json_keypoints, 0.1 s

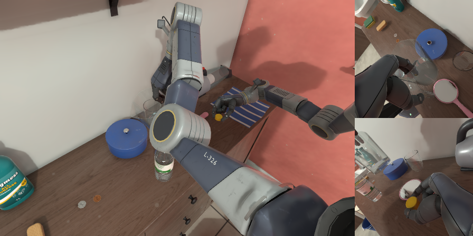R 494 -261 83, -24 88 -42, 96 26 0, 14, tips 16 25 125, 15 64 125, 7 45 62, -10 43 56, -22 41 51. L 578 -50 266, -6 -39 -92, -17 -90 40, 42, tips 15 -18 124, 24 -75 125, 7 -75 126, -10 -42 56, -22 -42 50. Camera 192 341 696, 47 -53 -70, -70 -71 7
{"right": {"points": [522.4, -365.9, 133.6, 477.1, -265.2, 83.4, 510.2, -256.2, 83.4], "thumb": [15.8, 25.1, 124.9], "index": [15.1, 63.7, 125.5], "middle": [6.8, 45.1, 62.4], "ring": [-10.5, 42.9, 56.1], "little": [-22.1, 41.5, 50.7]}, "left": {"points": [585.9, -3.1, 376.6, 573.0, -77.9, 278.7, 583.3, -22.0, 254.2], "thumb": [15.2, -18.2, 124.3], "index": [24.1, -74.8, 125.4], "middle": [7.2, -75.2, 125.5], "ring": [-10.4, -42.2, 56.1], "little": [-22.1, -41.9, 50.5]}}

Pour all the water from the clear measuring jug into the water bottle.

{"right": {"points": [522.3, -365.5, 133.9, 483.7, -263.1, 83.6, 503.5, -257.7, 83.7], "thumb": [17.3, 43.0, 120.6], "index": [18.1, 46.0, 119.4], "middle": [6.7, 45.2, 62.4], "ring": [-10.2, 42.8, 55.8], "little": [-21.4, 41.1, 51.1]}, "left": {"points": [563.0, -9.3, 387.7, 551.1, -90.4, 296.9, 557.4, -50.2, 272.6], "thumb": [18.2, -50.9, 114.3], "index": [22.3, -57.1, 121.4], "middle": [5.2, -56.2, 119.3], "ring": [-10.6, -42.4, 56.0], "little": [-21.4, -41.1, 50.9]}}
